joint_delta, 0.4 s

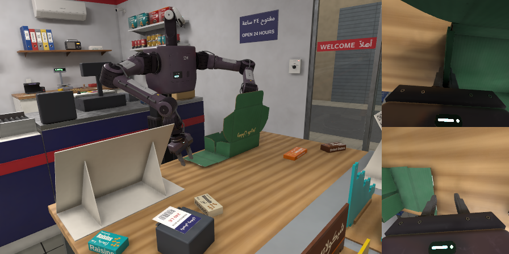R joints 76 60 -106 93 -52 9 119, 452 -256 41, -1 34 -94, 4 -94 -34, 44. L joints 76 49 -104 99 -66 -12 139, 435 222 39, 0 -2 -100, 1 -100 2, 9. Torso joints 771. Base. Camera 1310 -962 493, -73 63 -25, 66 75 -5

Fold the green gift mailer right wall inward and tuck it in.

R481483508518513472534500 L484543513499547544451491 B500500500
